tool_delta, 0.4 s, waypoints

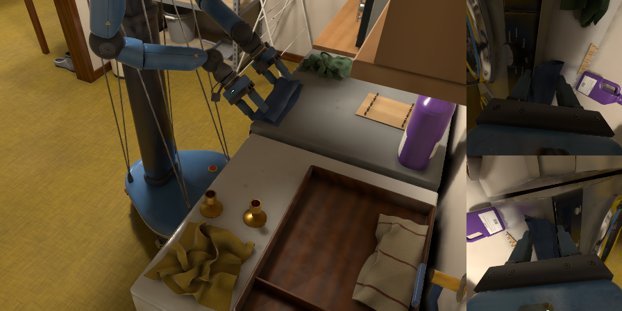R 84 749 1044, 68 65 -35, -58 76 30, 50. L 184 748 1237, 68 65 -35, 58 -76 -30, 50. Base. Camera 1610, 0 67 74, 100 0 0

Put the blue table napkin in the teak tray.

R500497496500500500500 L500502495499500500500 B500500500
